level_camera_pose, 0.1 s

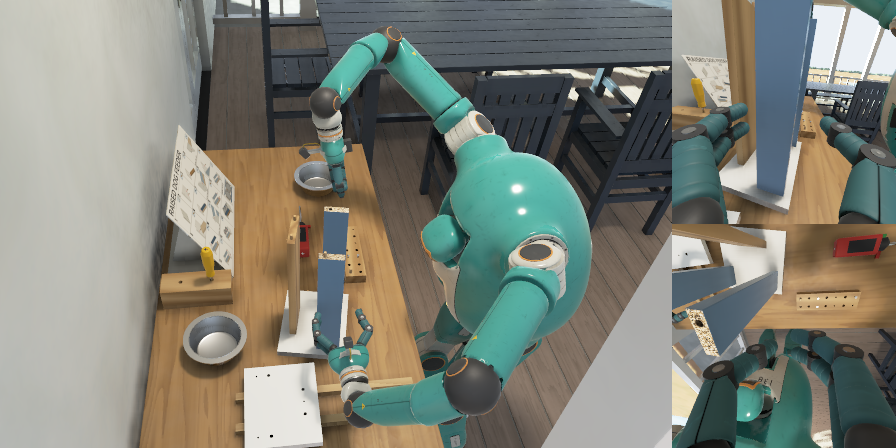R 44 928 1120, 19 97 -15, -7 17 98, 14, tips 0 -16 145, 12 15 147, -12 15 147. L 45 1075 827, -20 -2 98, 98 -4 19, 80, tips 0 49 145, 12 -48 147, -12 -47 146. Base. Camera 1283, 2 68 73, 100 -4 0
R511732530519597485493517598014t500500500i500500500m500500500 L511769457480498598598496519080t500500500i500500500m500500500 B500500500

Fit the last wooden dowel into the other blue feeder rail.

R515743538517598495485508599015t500499500i500499499 Li500499500
